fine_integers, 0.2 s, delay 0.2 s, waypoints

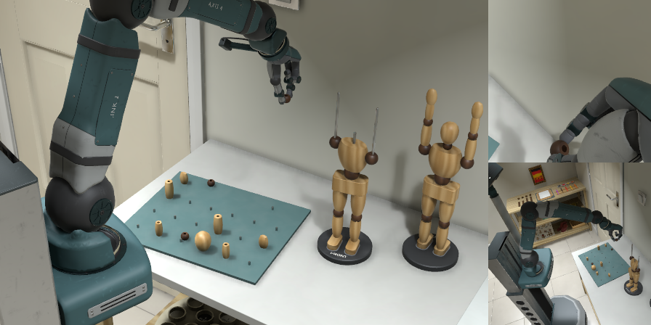R 611 126 379, 3 -10 -99, 94 34 0, 7, tips 16 31 124, 16 61 125, 7 45 65. Camera -395 -1052 1194, 51 67 -54, 80 -60 0
61103,12557,37901,17607,24995,-937,709,1557,3077,12398,1568,6103,12498,651,4469,6469

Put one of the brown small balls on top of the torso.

65988,5431,42926,19158,23793,-1006,0,1524,3525,12230,1636,5611,12363,648,4468,6456
